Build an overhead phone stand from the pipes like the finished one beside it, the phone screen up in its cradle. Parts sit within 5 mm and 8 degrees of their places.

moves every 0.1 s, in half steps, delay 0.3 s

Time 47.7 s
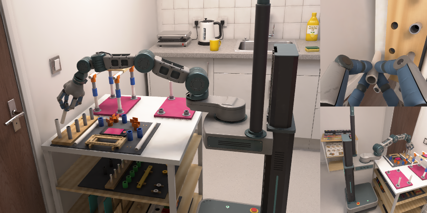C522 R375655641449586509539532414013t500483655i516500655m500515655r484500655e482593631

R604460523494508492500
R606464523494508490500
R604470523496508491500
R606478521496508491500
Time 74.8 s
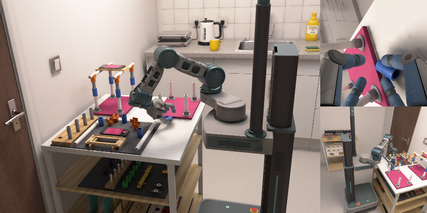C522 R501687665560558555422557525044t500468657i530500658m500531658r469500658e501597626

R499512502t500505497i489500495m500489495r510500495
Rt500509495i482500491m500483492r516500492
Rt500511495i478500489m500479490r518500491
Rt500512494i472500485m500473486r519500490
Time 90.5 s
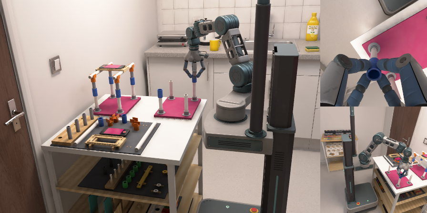C522 R544654732500600501400500503022t500479657i522500656m500521657r480500657e580570671

hold
hold
hold
Rt500504498i494500497m500493497r506500497
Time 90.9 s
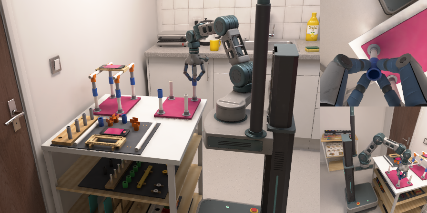C522 R544658732500600501400500503022t500479657i522500656m500521657r480500657e580571672

R500498500t500500501i499500500m500501500r499500500
Rt500498500i502500500m500502500r498500500
R500498500t500496500i504500500m500504500r496500500
Rt500489500i511500500m500510500r489500500
Rt500487500i512500500m500512500r487500500
hold
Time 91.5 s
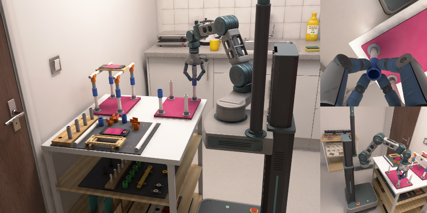C522 R544657732500600501400500503026t500478657i523500657m500523657r478500657e580571672

Rt500496500
Ri501500500
hold
hold
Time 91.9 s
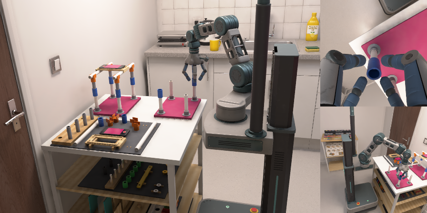C522 R544657732500600501400500503050t500465657i535500657m500534657r466500657e580571672

R500498500
R500496500
R500496500
R500488500
R498472499
R480464489500498500500t500504500i497500500m500496500r504500500
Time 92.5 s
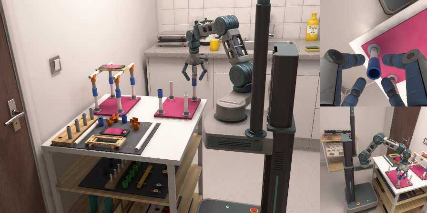C522 R544657732500600501400500503052t500465657i535500657m500535657r465500657e580570672

R452468471500494500500i497500500
R425476454498490499500i497500500
R411484446498488499500t500504498i494500498m500493498r507500498
R407488445500488500500t500500501i499500500m500500501r501500500
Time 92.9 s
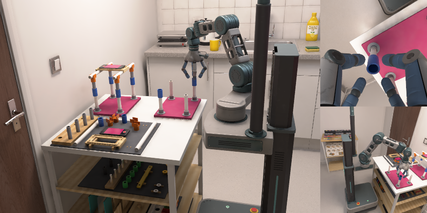C522 R541651730499600501400499502048t500467657i534500657m500534657r466500657e579569670

R406490442500488500500t500504499i496500499m500495498r505500498
R406488442500488500500t500507498i491500497m500490496r510500496
R406488442500488500500t500499500i502500501m500502500r498500501
R407490445500488500500i504500502m500505502e454512494
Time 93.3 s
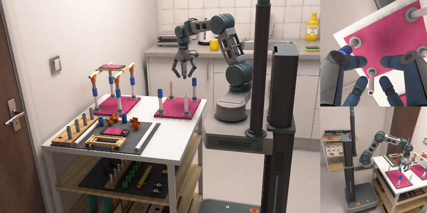C522 R523648719500600501400500493041t500470657i530500656m500530657r471500656e570568666

R407492443498488499500e449512497
R407494443498490501500e443508497
R403500444499488502500e439510495
R405508444500488500500
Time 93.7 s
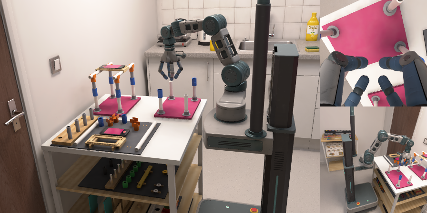C522 R503645706500600501401500485040t500470657i530500657m500529656r471500657e560569665

R407516445500488500500
R409526445500488500500
R411532446499488502500
R415540447499488502500
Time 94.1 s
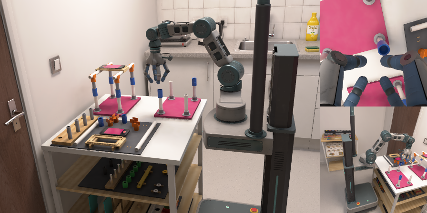C522 R483646694500600500403500476043t500469657i531500657m500531657r469500657e546572663

R416548449499486502500
R418554452500488500500
R419558452502488501500e430544484
R425560456501488502500
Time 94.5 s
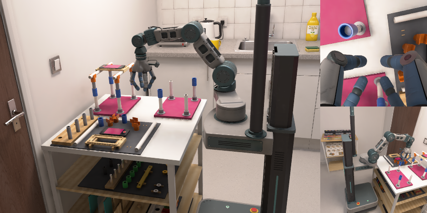C522 R464653682500600500405500468043t500469657i531500657m500531657r469500657e530577661

R431558457499490502500
R441548464499492502500
R457534474499494502500
R477518486499496502500
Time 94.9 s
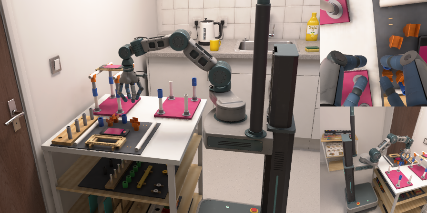C522 R448666672500600500409500459043t500469657i531500657m500531657r469500657e515586658

R491508496
hold
hold
hold
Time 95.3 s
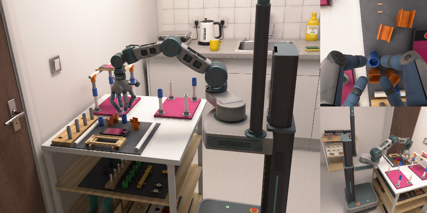C522 R440672667500600500410500456043t500469657i531500657m500531657r469500657e509590656

R502518501500498500500
R502538501500494500500
R501548502501494498500
R499548502500494500500
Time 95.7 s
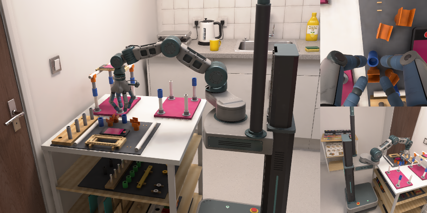C522 R440673667500600500410499456043t500469657i531500657m500531657r469500657e509590656

R500542500
R502532501
R500518500
hold
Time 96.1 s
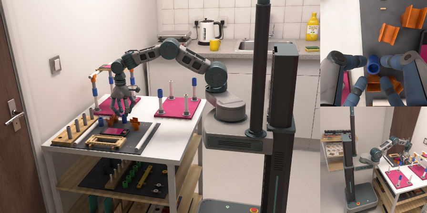C522 R440683667500600500412500452043t500469657i531500657m500531657r469500657e507594657

hold
Rt500505500i495500500m500495500r505500500
Rt500502499i497500499m500498499r502500499
Rt500508497i486500495m500486495r514500495
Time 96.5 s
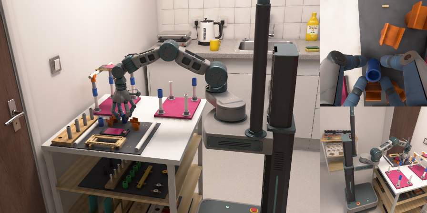C522 R440686667500600500412500452043t500469657i531500657m500531657r469500657e506595657

Rt500504500i496500500m500496500r504500500
Rt500501501
Rt500500502i506500502m500506502r494500502
Rt500503501m500505501
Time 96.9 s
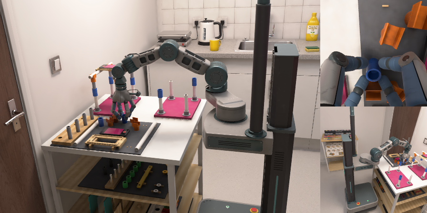C522 R440686667500600500412500452028t500476655i523500655m500522655r477500655e506595657

hold
Rt500502499i495500499m500495499r505500499
Rt500510494i480500492m500480492r520500492
Rt500501500i496500500m500496500r504500500
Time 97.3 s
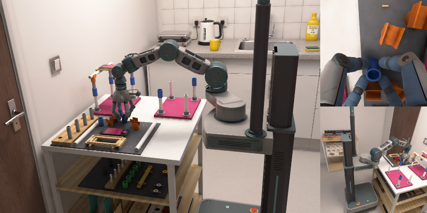C522 R440686667500600500412500452031t500478657i528500657m500528657r472500657e506595657

Rt500498501i503500501m500502501r497500501
Rt500506498i491500496m500489495r509500496
Rt500515492i477500488m500476487r523500488
Rt500520488i470500482m500470481r530500482
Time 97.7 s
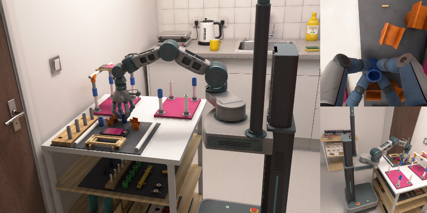C522 R440686667500600500412500452026t500478657i523500656m500524657r477500656e506595657

Rt500519489i473500483m500471482r528500483
Rt500518490m500472483
hold
hold
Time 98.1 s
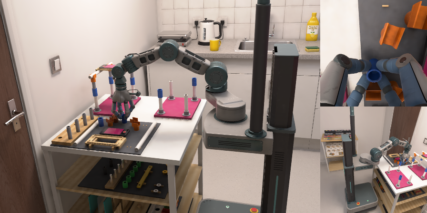C522 R440686667500600500412500452021t500481655i520500655m500521655r480500655e506595657

R503482503
R510466509
R531460533
R553462557e551478528
R566462573
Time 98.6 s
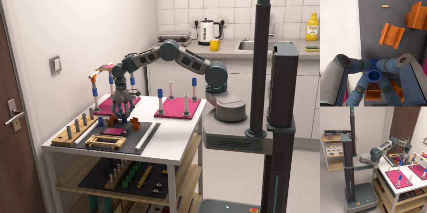C522 R440683668500600500412500452021t500481655i520500655m500521656r480500655e508593657

R569460576
R570460574
R571460576
R571460576
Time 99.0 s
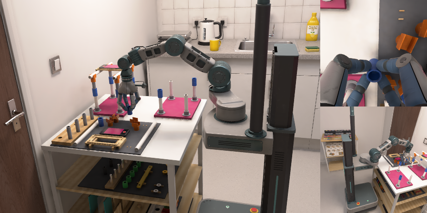C522 R451675680499600500412499452021t500481655i520500655m500521656r480500655e520587663

R571460576
R569460576
R571460576e551492526
R571460576
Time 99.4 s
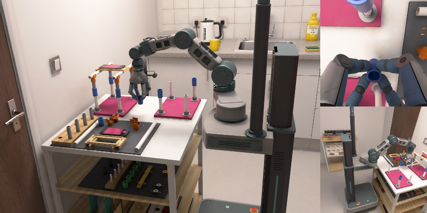C522 R466667696499600500412499452021t500481655i520500655m500521656r480500655e532582669

R571460576
R569460576
R569460576
R569462576
